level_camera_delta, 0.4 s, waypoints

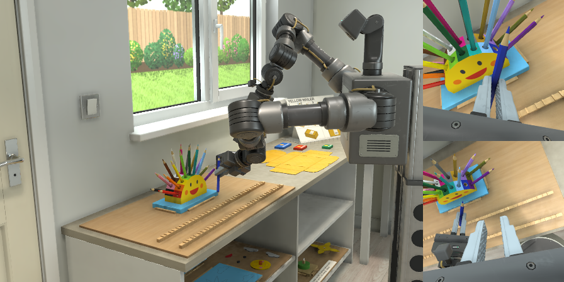R 145 302 1797, -39 91 17, 65 14 74, 22. L 21 480 1709, -61 55 57, 79 47 40, 9. Base. Camera 614, 0 20 98, 100 2 0

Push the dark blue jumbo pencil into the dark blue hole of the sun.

R500499501500500500500 L491486629507512552491 B500500500
